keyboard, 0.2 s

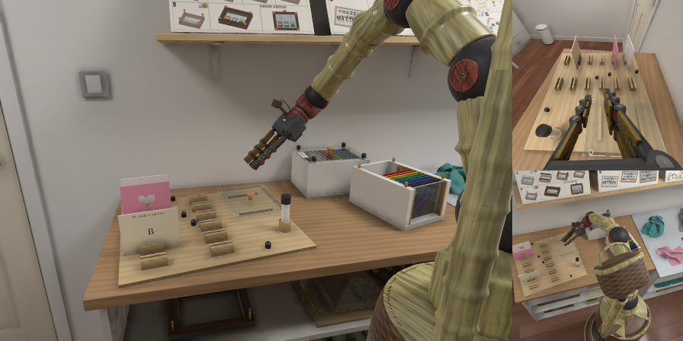R -2 307 977, -69 67 -29, -39 0 92, 26. Base. Camera 487, 0 32 95, 100 0 0

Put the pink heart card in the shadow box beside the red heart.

> a46 s5
